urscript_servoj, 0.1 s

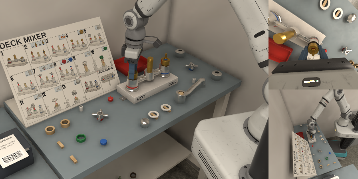R joints -32 37 103 0 40 152, 515 289 103, 0 0 -100, -87 50 0, 36. Torso joints 521. Camera -453 610 725, 78 -27 -57, -29 -95 4
servoj([-0.5652, 0.6504, 1.7972, 0.0032, 0.6916, 2.6523])
rq_move(171)
set_torso([0.521])

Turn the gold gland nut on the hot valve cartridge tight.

servoj([-0.5613, 0.6503, 1.7943, 0.0114, 0.7004, 2.9302])
rq_move(185)
